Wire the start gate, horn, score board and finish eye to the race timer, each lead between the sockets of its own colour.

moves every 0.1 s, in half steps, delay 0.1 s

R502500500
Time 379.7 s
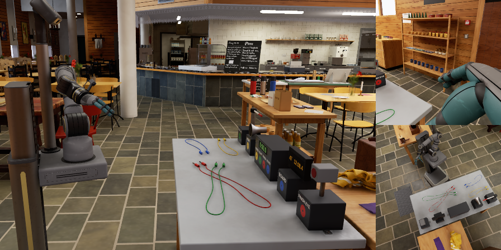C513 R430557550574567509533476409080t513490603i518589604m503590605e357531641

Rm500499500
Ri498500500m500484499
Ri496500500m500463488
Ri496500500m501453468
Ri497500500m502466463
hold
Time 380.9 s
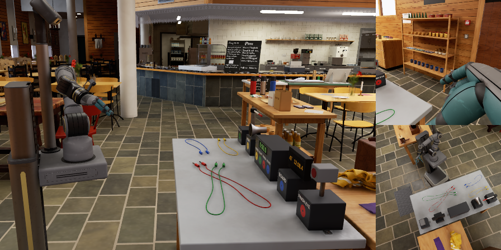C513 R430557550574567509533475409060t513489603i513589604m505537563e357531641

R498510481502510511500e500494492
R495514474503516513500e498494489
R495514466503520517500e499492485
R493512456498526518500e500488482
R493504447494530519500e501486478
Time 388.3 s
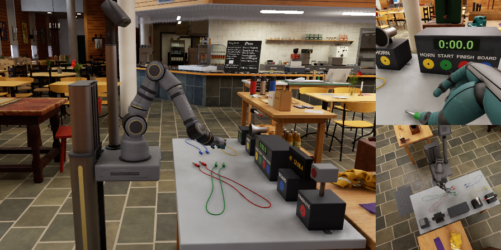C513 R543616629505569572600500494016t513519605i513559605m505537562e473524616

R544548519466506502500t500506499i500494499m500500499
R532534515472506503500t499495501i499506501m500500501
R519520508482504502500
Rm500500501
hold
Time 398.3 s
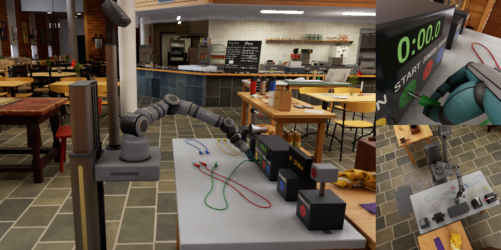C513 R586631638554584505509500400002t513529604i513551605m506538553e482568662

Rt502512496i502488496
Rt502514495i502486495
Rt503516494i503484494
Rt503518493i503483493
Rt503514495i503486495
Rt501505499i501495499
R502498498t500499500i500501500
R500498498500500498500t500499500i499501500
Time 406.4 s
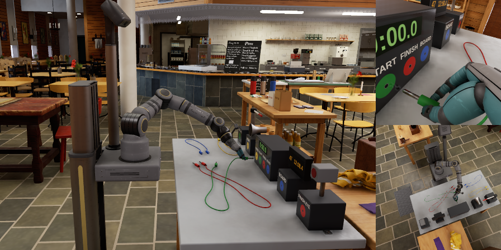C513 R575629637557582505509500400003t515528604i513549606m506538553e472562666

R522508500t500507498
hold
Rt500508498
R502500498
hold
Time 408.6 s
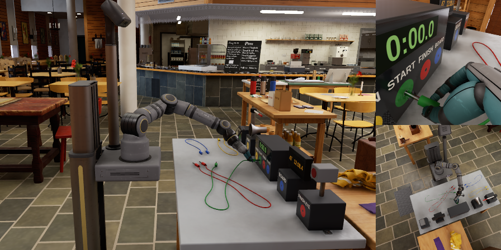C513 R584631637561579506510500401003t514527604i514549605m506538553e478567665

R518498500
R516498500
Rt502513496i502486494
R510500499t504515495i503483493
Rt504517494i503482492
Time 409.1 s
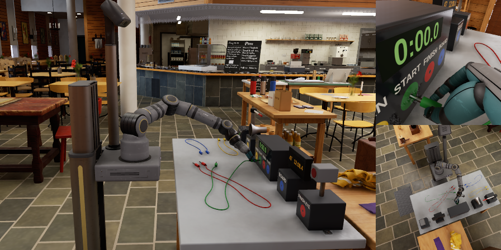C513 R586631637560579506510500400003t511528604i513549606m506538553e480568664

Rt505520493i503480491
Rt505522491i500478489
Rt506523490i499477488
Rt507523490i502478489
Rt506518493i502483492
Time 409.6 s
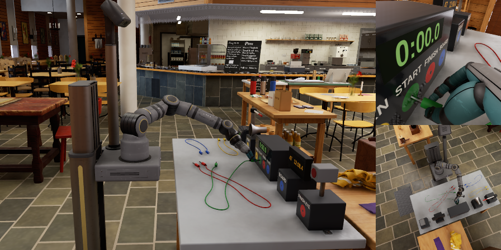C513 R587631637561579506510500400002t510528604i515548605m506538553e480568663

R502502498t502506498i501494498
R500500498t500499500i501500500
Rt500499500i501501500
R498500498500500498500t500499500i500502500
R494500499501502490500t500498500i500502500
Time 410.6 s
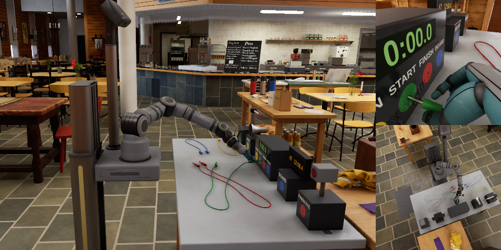C513 R584631637572569506509500400011t511522604i514555606m506536558e473574669

R480510498504502461500m500500502
R482510500502502466500m499500502
R488508499501502476500
hold
hold
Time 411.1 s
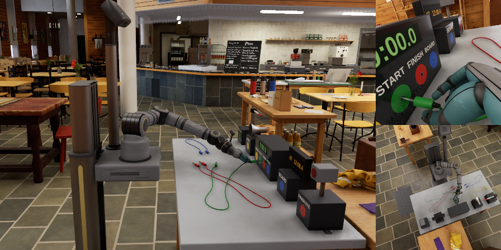C513 R581632637586551506507500400010t512523604i513555606m505536562e464586673

hold
hold
hold
R493504495t501504501i501494500
R489508491500498500500
R489508493t500504500i500494500
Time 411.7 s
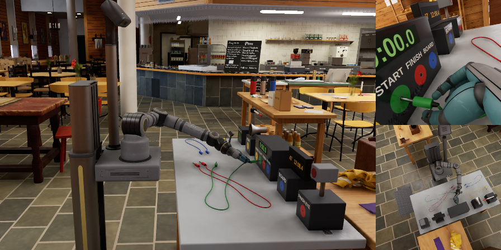C513 R580633637586550506507500400007t512524605i513553606m505536562e464587673

Rt500506500i500494500
Rt500506500i500494500
Rt500505500i501493499
R500500498t500506500i501496499
Ri500498499
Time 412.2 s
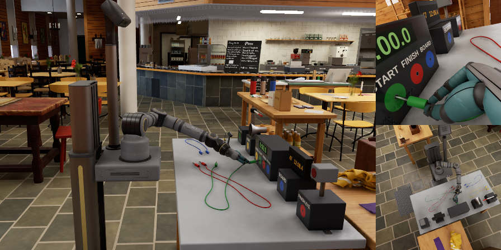C513 R579634636586550506507500400000t512530605i514546606m505536562e463587673

R500498498t501509497i502489497
R500496500t501509496m500500498
R502494500
R502492500
R504490502t501507498i500492497m501500498
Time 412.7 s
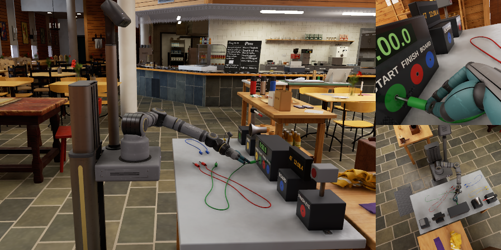C513 R579633637586550507508500400000t512534604i515542605m505536560e463586674

R504490502t502508498i501491497m501500497
Rt502509497i502490496
R506496499t502512496i502490496m500500497
Rt502513495i501489495
Rt502513495i500488495m500501498
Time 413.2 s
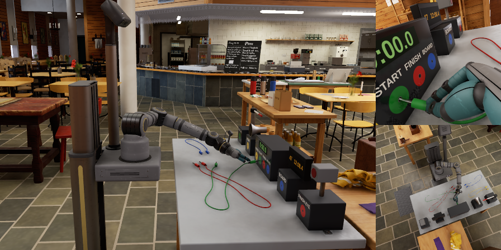C513 R580632637586550507508500400000t512534604i516541605m506536556e463586673

Rt503514495i501487494
Rt503511496i501489495m500501498
Rt502503499i501498499
Rm499500500
Rt502503499m500500502
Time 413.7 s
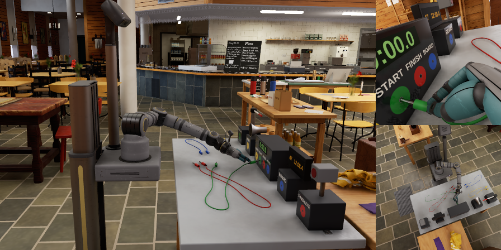C513 R580632637586550507508500400000t511534604i515542605m506538554e463586673

Ri501497499
Rt501499499i500501500m500499503
Rt501492500i499509501m500499504
Rt501488500i498514500m500499506
Ri498512500m500500505
hold
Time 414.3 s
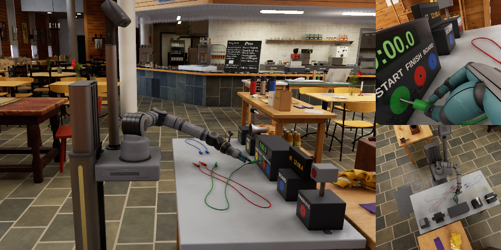C513 R580632637586550507508500400006t512526604i514552606m505536561e463586673

Rt500498500
hold
R500498498
hold
R498500498t500501500
R496508498
R492516497
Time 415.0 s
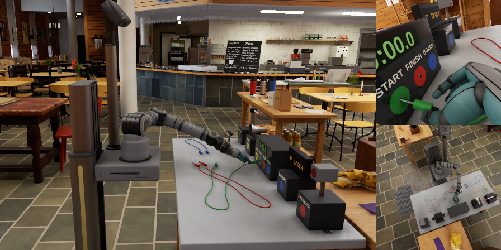C513 R580632637586550507508500400011t512523604i513557605m505536563e463586673

R494516497
hold
hold
hold
hold
R500506498t500501500i499498500
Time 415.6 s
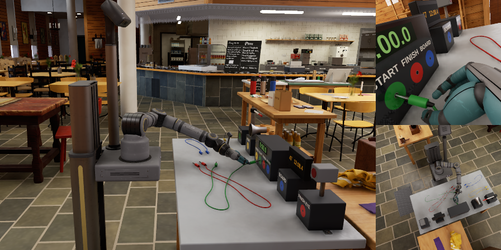C513 R579634637586550507508500400011t512523604i513557605m505536563e463587674

R502510498502502502500t500504500i500496500
R502510498i500496500
Ri500495500
R500502498500500500500t500503500i500496500
Rt500503500i501495500
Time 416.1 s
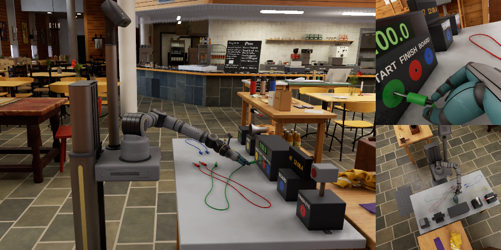C513 R579635637586550506507501400004t513527604i513551606m505536563e463588673

R500500498t500503500i501495500
Rt500503500i501495500
R502498498t500503501i501495500
R502496498t500503500i500496499
R502492500t500504500i500496499
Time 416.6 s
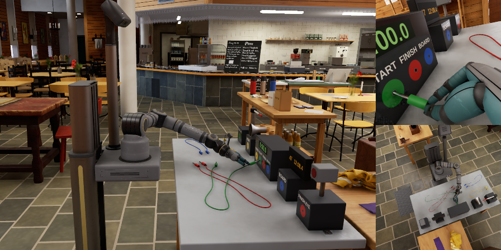C513 R579635637586550506507500400000t513531605i514544606m505536563e463588673

R502490500t500505500
R502488500t500505500i500499500
R502486500t500506498i501494498m500500499
R502486500i501494498m500500498
R502488500m500500497
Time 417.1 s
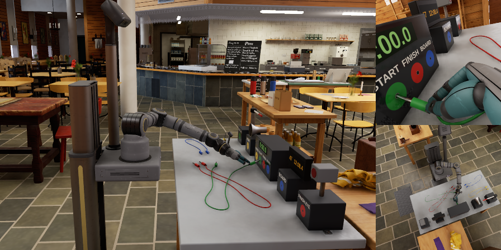C513 R579633637586550506507500400000t512534605i514543605m505537562e463586673

R504492500m500500497
hold
R504498498m500500498
R504498498
hold
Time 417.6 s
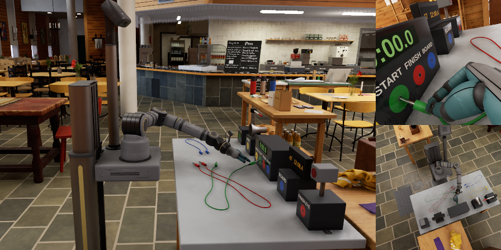C513 R580632637586550506507500400000t512534604i514543605m505537558e463586673

Ri501496499
Rt501504499
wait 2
Rt500500499i500501500m500500501
Rt500493500i499509501m500500503
Rt500489500i498514501m500500504
Ri498514500
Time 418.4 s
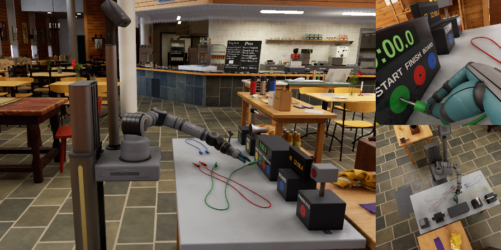C513 R580632637586550506507500400000t512530604i514545606m505536560e464586673

Ri499508499m500500502
hold
hold
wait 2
R498500498
R494508499
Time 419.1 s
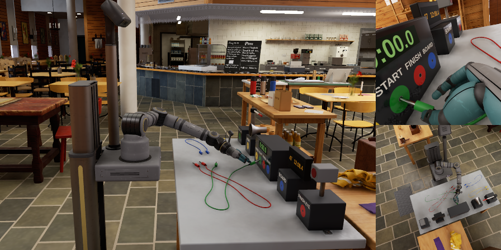C513 R580632637586550506507500400011t513522605i513556606m505536562e464586673

R490516497
R490516497
Rt500501500
hold
R500500498
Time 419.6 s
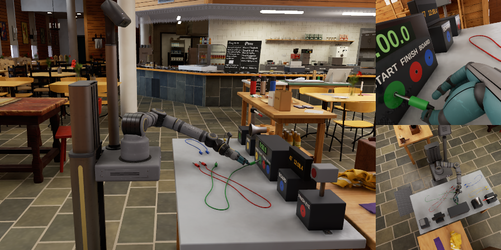C513 R579634637586550506507500400010t513523605i513556606m505536562e462587674

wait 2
R510516495t500505500i500494500
R515532490
R515532490t500505500i500494500
Rt500505500i501494500
R504508496t500505500i501494500
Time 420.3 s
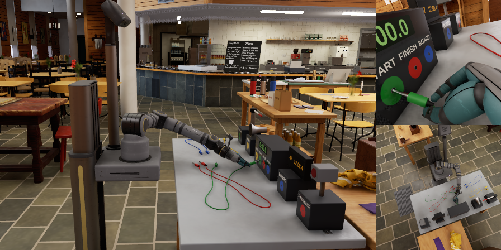C513 R580638636586550506507500400002t513528605i513550606m505536562e464591673

Rt500505500i501493499
Rt500505500i501493498
Rt500506499i500497499
Rt500505499i500497499
R502496500t501511496i502489496m500500499
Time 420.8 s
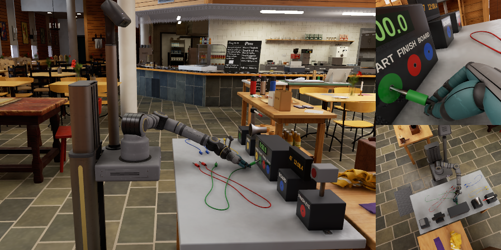C513 R581639636586550506507500400000t512532605i514545606m505536562e465591672

R502492500t502518493i503481492m500500497
R502490500t503523489i505476488
R500488500m500500497
R500488502m500500497
R500488500t502513495i503485494
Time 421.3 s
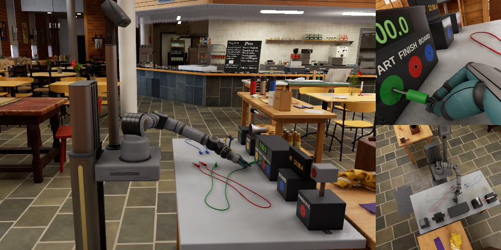C513 R581637636586550506507501400000t513536604i514542605m505537559e465590673

R502486500t501507497i502491496m500500497
R502486500
R502486500t501510497i502489496m500500497
R502488500t501509497i501491496
R502488500i501491496m500501498
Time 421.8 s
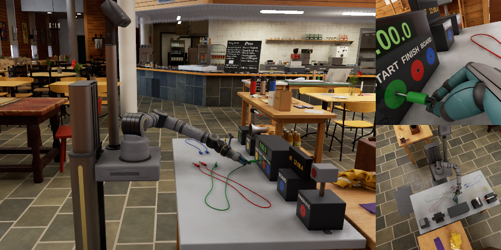C513 R581635637586550506507501400000t513535604i515542605m505537555e464588673

R502488500
R502488500m500501499
R502488502
R504490502
R506492499t501510497i500489496
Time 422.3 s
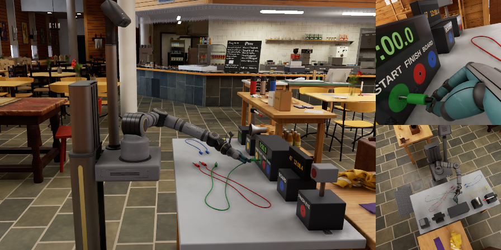C513 R581633637586551506507500400000t512536604i516542605m505538553e464586673

R506494499t502512496i501487495
R506496499t503514494i503485493
Rt503517493i504483492
Rt503519491i504481490
Rt504521491i504479489
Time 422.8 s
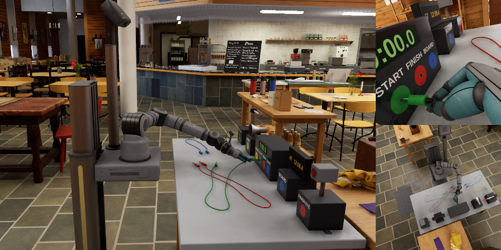C513 R581632637586551506507500400000t510537604i514541605m505538553e464586673

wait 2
R506500499
R508502501
R514504500
R520506502
R530506503
R537504504
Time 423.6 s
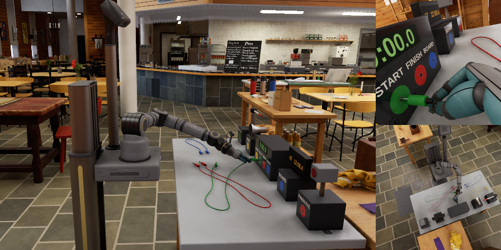C513 R582633637586551505506500400000t508538604i515540605m505538553e466587672

R543502505500498498500t507520491
R545500505
R547498509
R549496509
R545494509t509514494
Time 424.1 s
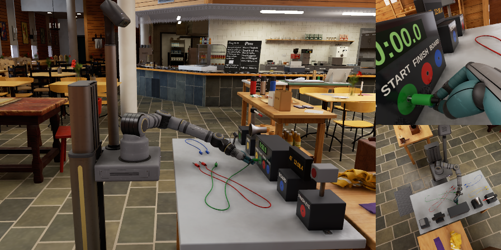C513 R587634637586550505506500400000t505544601i515540604m505538553e470589670

R541492510
hold
hold
R515490508
R505488506
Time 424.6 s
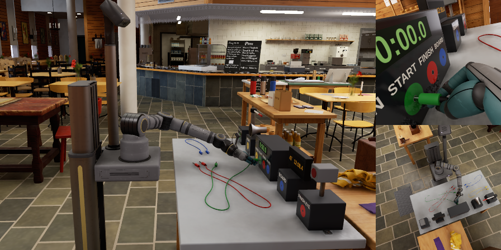C513 R589635637587550505506500400000t503545600i515539604m505538552e472591669

R492488505
R486488503
R486488503
R488488503
hold
